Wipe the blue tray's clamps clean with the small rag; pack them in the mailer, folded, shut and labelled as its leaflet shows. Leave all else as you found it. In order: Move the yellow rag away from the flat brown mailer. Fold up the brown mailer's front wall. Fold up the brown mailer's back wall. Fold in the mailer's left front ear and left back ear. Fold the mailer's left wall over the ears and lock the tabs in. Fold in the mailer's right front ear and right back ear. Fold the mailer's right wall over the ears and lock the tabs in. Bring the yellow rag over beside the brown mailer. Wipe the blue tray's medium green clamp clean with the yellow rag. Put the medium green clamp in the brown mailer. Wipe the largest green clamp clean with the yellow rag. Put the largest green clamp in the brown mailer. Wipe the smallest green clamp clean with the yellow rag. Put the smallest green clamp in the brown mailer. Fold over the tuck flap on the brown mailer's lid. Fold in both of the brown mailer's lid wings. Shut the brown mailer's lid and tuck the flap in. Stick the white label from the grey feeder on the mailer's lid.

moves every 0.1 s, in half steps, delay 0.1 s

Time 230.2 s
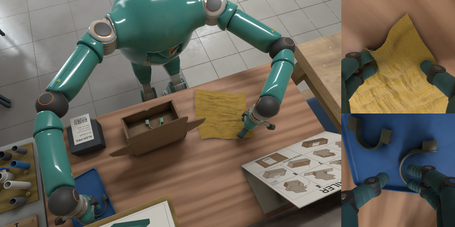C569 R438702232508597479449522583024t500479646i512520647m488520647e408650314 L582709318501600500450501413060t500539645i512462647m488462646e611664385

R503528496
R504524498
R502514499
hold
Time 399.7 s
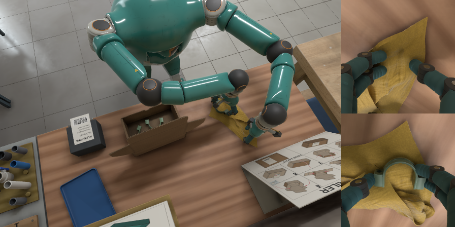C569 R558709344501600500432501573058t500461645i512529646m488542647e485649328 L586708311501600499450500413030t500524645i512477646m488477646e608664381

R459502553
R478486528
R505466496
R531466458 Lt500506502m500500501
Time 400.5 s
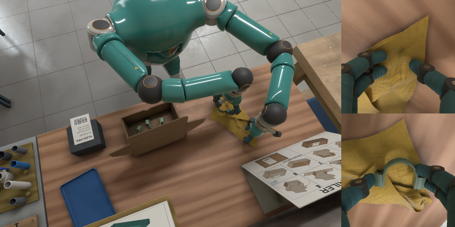C569 R561705338500600501432500573058t500461645i512530646m488542647e486647329 L586708311501600499450500413030t500524645i512477646m488477647e608664381

R513528485
R487516515
R469508537
R460506551 Li500500502
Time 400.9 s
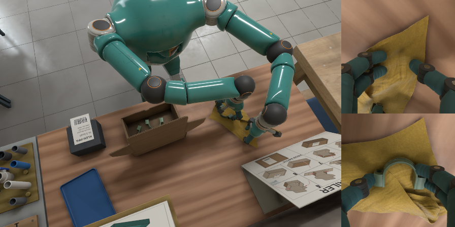C569 R562710338501600500432500573058t500461645i512529646m488542647e489650330 L586708311500600499450500413030t500524645i512477646m488477647e608664381

R456506557
R455506558e479490484
R457506554e483490488
R476506532
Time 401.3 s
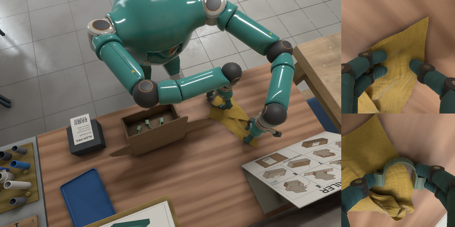C569 R552710350501600500432501573058t500461645i512529646m488542647e483648326 L586708311501600499450500413030t500524646i512477647m488477647e608664381

R494506510
L501532497501500502500
hold
R503502496 Lt500505501i500499501
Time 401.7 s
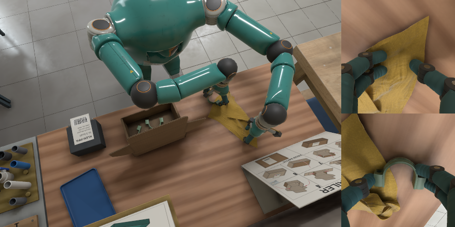C569 R550710353501600500432501573058t500461645i512529646m488542647e481648325 L586708311501600499451500413030t500524646i512477647m488477647e608664381

R506484490 Lm500499500
R515466481
R536466456
R558482432
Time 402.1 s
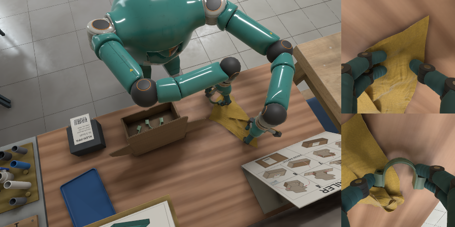C569 R553705351501600500432500573058t500461645i512530646m488542647e482646325 L586708311501600499451500413030t500524645i512477646m488477646e608664381

R571514418
R568540420 Lt500504502
R542542449
R514530484 Lm500500501
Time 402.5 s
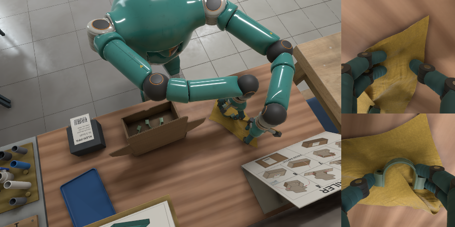C569 R566708335500600501432499573058t500461645i512529646m488542647e491649332 L586708311500600499451499413030t500524645i512477646m488477646e608664381

R490518516
R474512537 Li500500502
R465512551
R461512557
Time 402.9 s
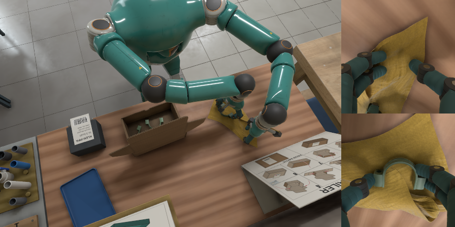C569 R563710339501600500432501573058t500461645i512529646m488542647e489650331 L586708311500600499451499413030t500524646i512477646m488477647e608664381

R460512560 Lm500501500
R462508559 Lt500505501
R475488541
R495468509
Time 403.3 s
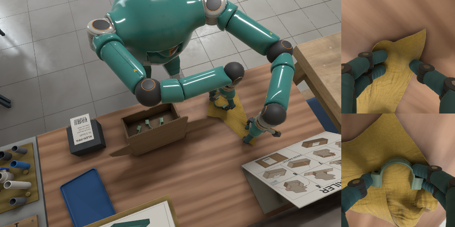C569 R555709351501600500432501573058t500459645i512528646m488541647e484648327 L586709311501600500451500413031t500525646i512478646m488476646e608664381

R526462463
R543480437 Li500498502
R552514424 Lt500503501m500501501
R552542424 Lt500502501i500497502
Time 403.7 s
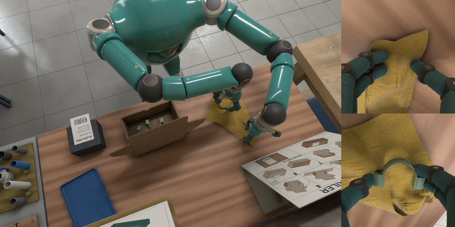C569 R561703342501600500432500573058t500460645i512528646m488541647e487646329 L586709311501600500451500413031t500525646i512478646m488477646e608664381

R534544450
R510532484
R488518517 Lt500502500i500497502
R475512539 Li500496502
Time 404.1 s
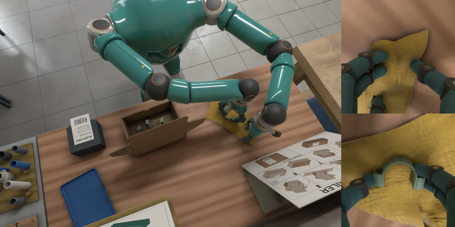C569 R566710334501600500432500573058t500460645i512528646m488541647e492650333 L586709311501600500451500413031t500525646i512478646m488477646e608664381

R466512550 Lt500501500
R462512559 Li500496503
R456512566 Li500496503
R456512566504498505500
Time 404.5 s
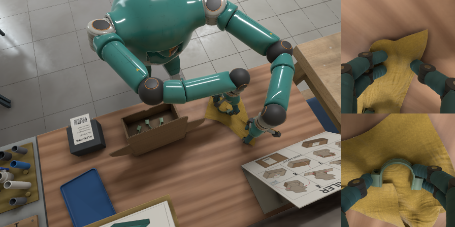C569 R560710344502600499432502573058t500456645i512525645m488538646e487649329 L585709312500600501450501413031t500525645i512478646m488476647e608664381

R467514543 Lt500501501i500496503
R483514520 Lt500501501m500503501
Lm500504500
Li500498502
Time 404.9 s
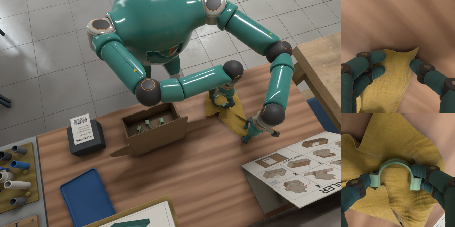C569 R556710351502600499431502573058t500455645i512524645m488537646e485649327 L584708312500600501451501413033t500525646i512475647m488475647e608664381

R488514508503500505500 Lm500505500
Li500499502
hold
Lt500499500
Lm500504500
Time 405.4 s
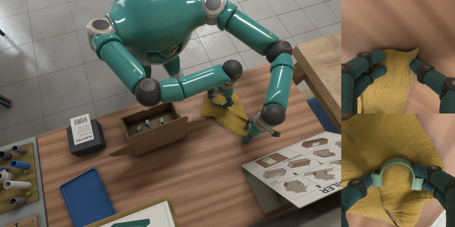C569 R555710352501600500431501573058t500457645i512526645m488539646e484649327 L585708312500600500451501413031t500524646i512476647m488477647e608664381

hold
Li500499501
Lt500500499
hold
Li500500501
Li500499502
Lm500502501
Lt500499500i500500501m500502500
Lt500496500i500503500m500503500
Lt500493498i500505499m500505499
hold
Lt500496499
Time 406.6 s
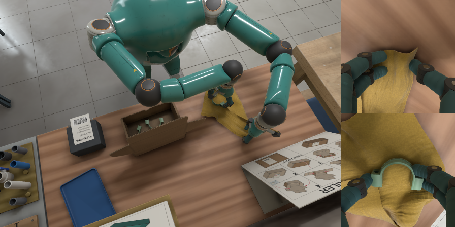C569 R555710352501600500431501573058t500457645i512526645m488539646e484649327 L585709312500600500451500413027t500522644i512478645m488478645e608664381

Lt500500501i500502501m500503501
Lt500502501i500501501m500501501
Lt500503501i500500501
hold
R499510498 Lt500504502i500499502m500500502
R510506488
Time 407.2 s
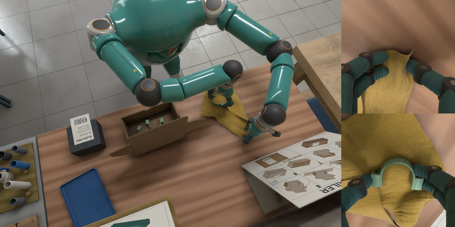C569 R555710352501600500431501573058t500457645i512526645m488539646e484649327 L585709312500600500451500413022t500518643i512480644m488480645e608664381

R521498479 Lt500505502
R523476478
R518452482500502500500 Lt500504501
R507432496500508500500
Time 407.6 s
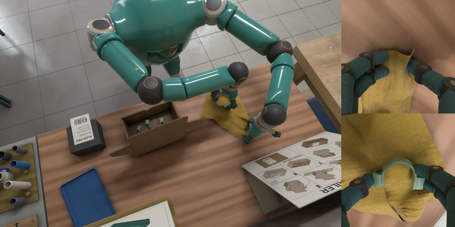C569 R559704348500600500432500573058t500459645i512528646m488541647e487646329 L586709311500600500451500413022t500519644i512480645m488481645e608664381

R495420512500516500500
R484414526500524500500
R474416533502532499500 Lm500498502
R453432536502536499500
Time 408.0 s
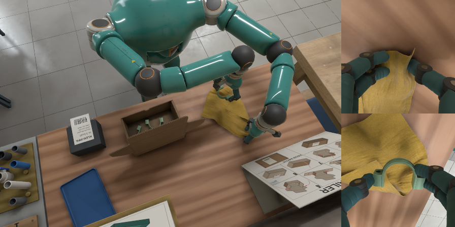C569 R556688352501600500443500582058t500459645i512528646m488541647e486638330 L586709311500600500451500413022t500520644i512480645m488481645e608664381

R431450536501538497500
R411474532501538497500e433466468
R400492522500540496500e420472463
R395500500502546495500e407480461
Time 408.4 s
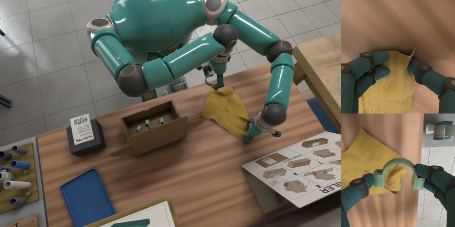C569 R540678360503600499468502595058t500460645i512528646m488541647e475629326 L586709311500600500451500413022t500520644i512480645m488481645e608664381

R395500476501552493500
R400502455501556493500
R407500441501556493500
R410500435501558493500
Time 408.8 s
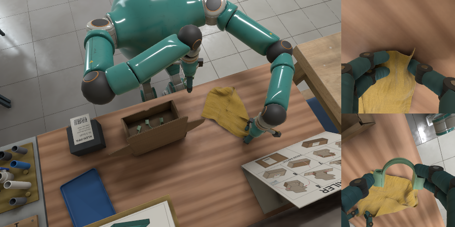C569 R517678354509600496508504600058t500460645i512528646m488541647e452625318 L586709311500600500451500413022t500520644i512480645m488481645e608664381

R413500431501558493500
R425500423501556493500
R440500414499552494500
R462500403500544496500
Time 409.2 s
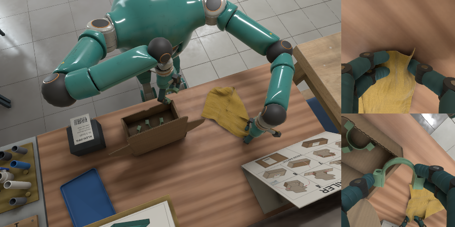C569 R499677339513599491549502587058t500460645i512528646m488541647e425626316 L586709311500600500451500413022t500520644i512480645m488481645e608664381

R481502398500538496500
R493512403498532496500e472512502
R499526416498524496500e487514500
R506546444499514498500e495522494
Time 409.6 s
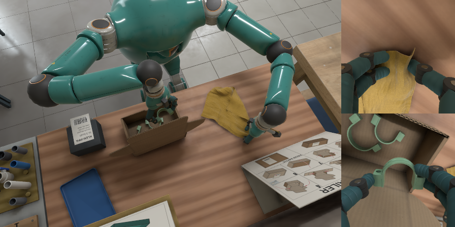C569 R494679319513598487571500570058t500460645i512528646m488541647e414630317 L586709311500600500451500413022t500520644i512480645m488481645e608664381

R507564470e500526491
R507572483
R505572488
R505570488
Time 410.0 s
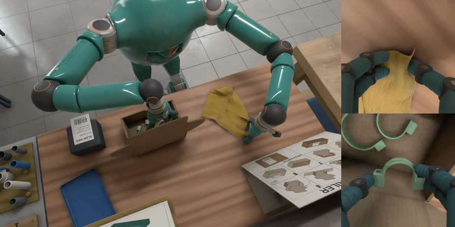C569 R495692312513598487574500568058t500460645i512528646m488541647e413635316 L586709311500600500451500413022t500520644i512480645m488481645e608664381

R505566488
R505552491
R505538496
R504528498
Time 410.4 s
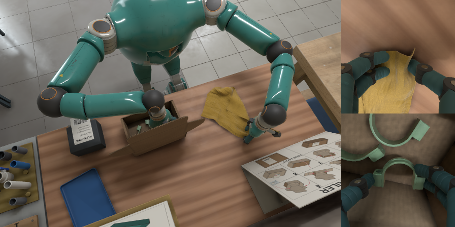C569 R495705311513598486574499568058t500460645i512528646m488541647e414642314 L586709311500600500451500413022t500520644i512480645m488481645e608664381

R501522497
R501514497
hold
hold
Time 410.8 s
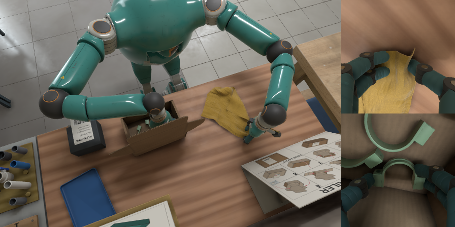C569 R495708311513598486574500568058t500460645i512528646m488541647e414644314 L586709311500600500451500413022t500520644i512480645m488481645e608664381

Rt500527494i500487497m500479497
Rt500509499i500496499m500493499
Rt500499500i500501500m500501500
Rt500498500i500502500m500502500
Rt500497500i500503500m500502500
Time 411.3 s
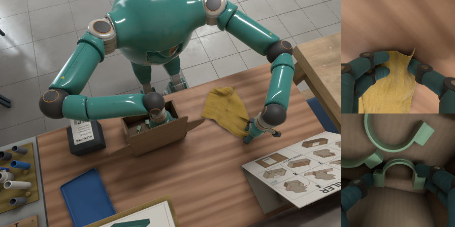C569 R495708311513598486574500568062t500458645i512530646m488543647e414644313 L586709311500600500451500413022t500520644i512480645m488481645e608664381

Rt500496500i500504500m500503500
Rt500494500i500514500m500506500
Rt500497500i500513501m500503500
Rt500500501m500499500
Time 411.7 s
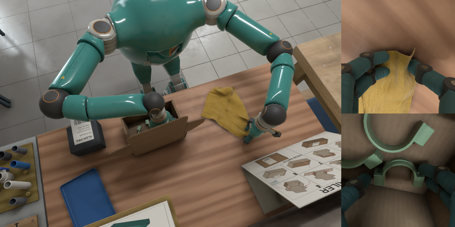C569 R495708311513598486574499568074t500453645i512539646m488548647e414644314 L586709311500600500451500413022t500520644i512480645m488481645e608664381

Rt500501500
Rt500501500
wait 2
R502482499 L504518498
R501458502 L504508498
